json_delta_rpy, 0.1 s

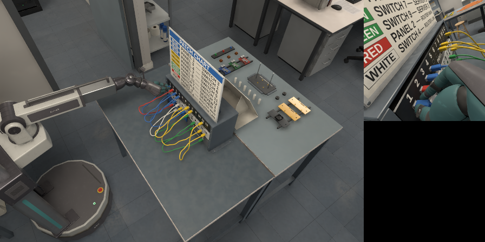R 821 -359 211, 88 -20 -43, -23 -97 -2, 0, tips 16 43 121, 15 66 123, 7 33 71, -8 29 66, -17 31 57. Base. Camera 29 -1194 1400, 44 40 -80, 67 -74 0

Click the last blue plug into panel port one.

{"arm": {"position": {"x": -1.1, "y": 0.2, "z": 0.6}, "grip": 0.04, "thumb": {"thumb_x": -0.8, "thumb_y": -10.6, "thumb_z": 2.8}, "index": {"index_x": -1.5, "index_y": 9.1, "index_z": 1.9}, "middle": {"middle_x": 0.0, "middle_y": 0.9, "middle_z": 0.9}, "ring": {"ring_x": -0.5, "ring_y": 1.0, "ring_z": 1.8}}}
